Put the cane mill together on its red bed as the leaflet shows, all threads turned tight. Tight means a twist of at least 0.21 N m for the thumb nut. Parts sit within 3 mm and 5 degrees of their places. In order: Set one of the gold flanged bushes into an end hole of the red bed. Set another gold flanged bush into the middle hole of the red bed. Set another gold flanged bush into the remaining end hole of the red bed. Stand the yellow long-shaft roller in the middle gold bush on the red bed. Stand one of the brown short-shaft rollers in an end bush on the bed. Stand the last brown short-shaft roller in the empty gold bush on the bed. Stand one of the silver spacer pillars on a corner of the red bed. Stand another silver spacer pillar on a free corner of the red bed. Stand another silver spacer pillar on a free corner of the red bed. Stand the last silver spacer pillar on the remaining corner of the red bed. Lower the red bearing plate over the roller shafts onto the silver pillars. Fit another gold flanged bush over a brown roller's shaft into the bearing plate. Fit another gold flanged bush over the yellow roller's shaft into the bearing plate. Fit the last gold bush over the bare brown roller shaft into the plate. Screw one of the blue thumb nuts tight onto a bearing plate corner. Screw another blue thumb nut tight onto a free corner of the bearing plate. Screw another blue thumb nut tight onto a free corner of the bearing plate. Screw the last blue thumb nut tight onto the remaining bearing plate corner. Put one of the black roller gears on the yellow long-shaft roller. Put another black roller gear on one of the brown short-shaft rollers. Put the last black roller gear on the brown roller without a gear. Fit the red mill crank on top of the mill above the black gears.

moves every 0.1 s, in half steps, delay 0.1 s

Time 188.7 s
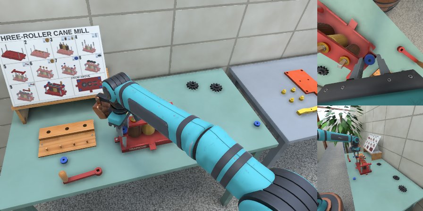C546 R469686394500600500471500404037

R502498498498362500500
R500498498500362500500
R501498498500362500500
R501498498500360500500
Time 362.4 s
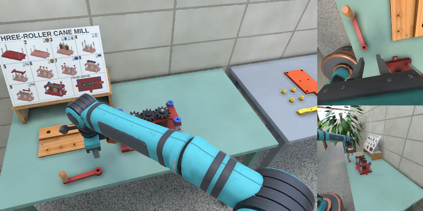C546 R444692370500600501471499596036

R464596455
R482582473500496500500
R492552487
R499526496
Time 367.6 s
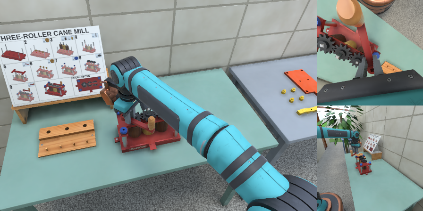C546 R478670397499600500456499410017

R596474578502404499500
R592488576500418498500
R582504568500436498500
R560524550500460498500
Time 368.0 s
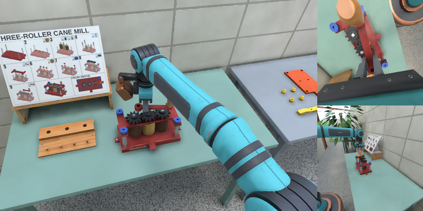C546 R493666409499600500509500400017

R539534531
R521530513
R509516505
hold
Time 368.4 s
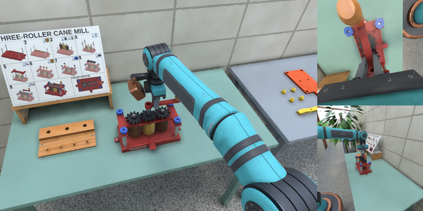C546 R501671416500600499526500404017

hold
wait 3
R499496496
hold
hold
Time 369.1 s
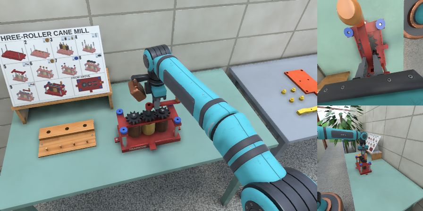C546 R501672416500600500526500404017

R499498498
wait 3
R501498498
R499502498
R499506498
R499510498
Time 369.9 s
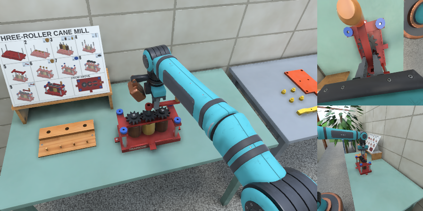C546 R501672416500600500526500404017

R501510498
R501510498
R501510498
R501510496
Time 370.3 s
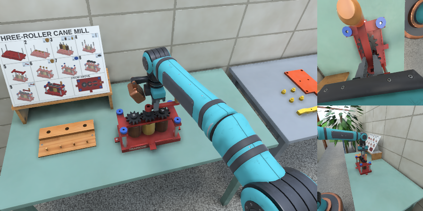C546 R501674416500600500526500404017

R501510496
R501510498
R501510498
R501512498
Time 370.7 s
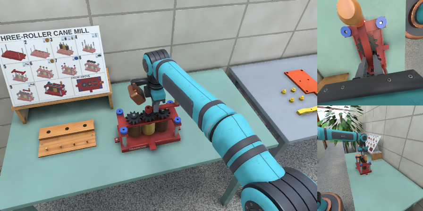C546 R501676416500600500526500404017

R501512498
R501510498
R501508498
hold
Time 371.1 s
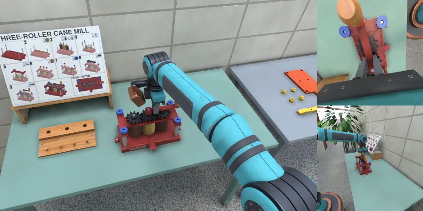C546 R501679416500600500526500404017

hold
R501496498
hold
hold
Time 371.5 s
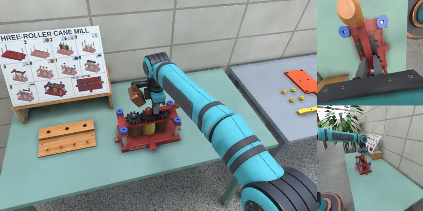C546 R501679416500600500526500403017

hold
R501498498500500500511
hold
hold
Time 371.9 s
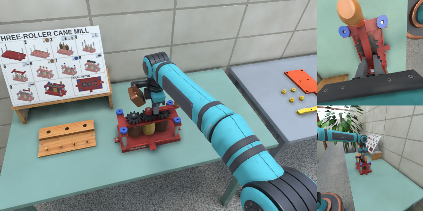C546 R501679416500600500526500404028

hold
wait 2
R501476498
R501452496502500501540
R497418495502500501540
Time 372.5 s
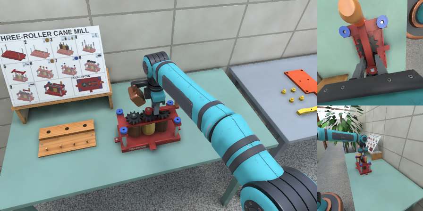C546 R501678416500600499526499404028

R491394494500500500540
R479380492501500498524
R469378492
R456388486
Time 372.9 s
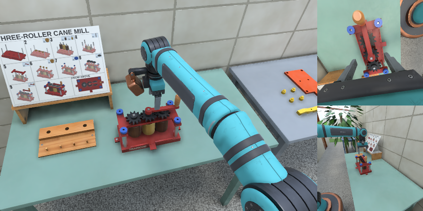C546 R499661416500600500526500404080

R450400484500500500500
R450422484
R460442487
R474466491
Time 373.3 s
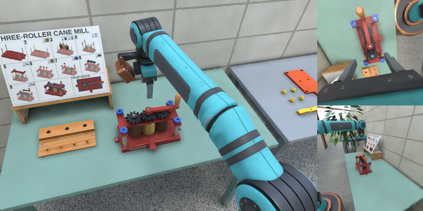C546 R491646414501600500526500404080

hold
hold
hold
hold
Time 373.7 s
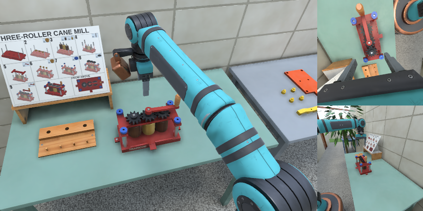C546 R489643413500600500526500404080

hold
hold
hold
hold
